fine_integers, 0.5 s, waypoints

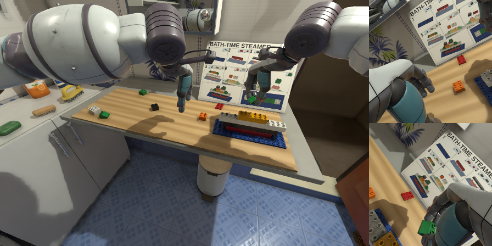R 802 -149 126, 3 -7 -100, 96 29 0, 25, tips 21 33 153, 33 78 154, 10 79 154. L 718 112 125, 2 1 -100, -100 -5 -2, 58, tips 22 -19 153, 34 -97 154, 9 -97 154. Base. Head 11 38. Camera 265 16 385, 77 16 -61, 20 -98 0
80175,-14883,12616,18363,24678,-687,2522,2140,3290,15264,3327,7843,15429,995,7860,15400,71810,11170,12465,-22584,21487,-140,5803,2156,-1869,15299,3387,-9708,15428,934,-9716,15440,0,0,0,1976,6602

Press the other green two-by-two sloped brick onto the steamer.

73979,-7800,12407,22814,20579,-906,1034,2533,6664,14068,3147,6203,14893,837,6181,14703,71107,24994,10307,-23413,20400,297,5801,2177,-1878,15302,3343,-9640,15474,930,-9723,15435,9,0,-2,1979,6602
